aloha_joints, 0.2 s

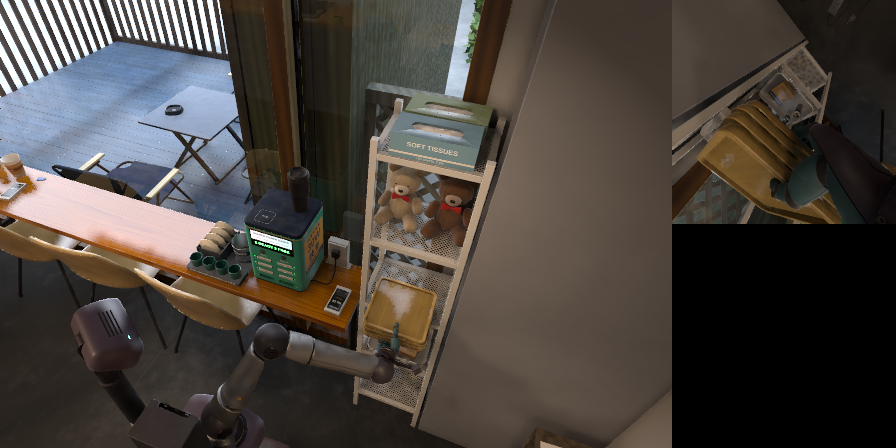R joints 43 34 -25 84 80 65 72, 525 -435 170, 99 10 8, 9 -4 -100, 49, tips 15 23 123, 21 88 126, 4 86 125, -12 85 121, -26 84 109. Torso joints 470. Base. Camera -348 -530 1474, 69 25 -68, 35 -94 0
[0.757, 0.599, -0.436, 1.465, 1.392, 1.133, 1.253, 0.51, 0.015, 0.023, 0.123, 0.021, 0.088, 0.126, 0.004, 0.086, 0.125, -0.012, 0.085, 0.121, -0.026, 0.084, 0.109, 0.470, 0.000, 0.000, 0.000]

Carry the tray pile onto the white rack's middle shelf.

[0.723, 0.663, -0.405, 1.370, 1.425, 1.079, 1.305, 0.35, 0.014, 0.049, 0.116, 0.021, 0.067, 0.125, 0.005, 0.062, 0.118, -0.012, 0.080, 0.120, -0.025, 0.083, 0.109, 0.470, 0.000, 0.000, 0.000]
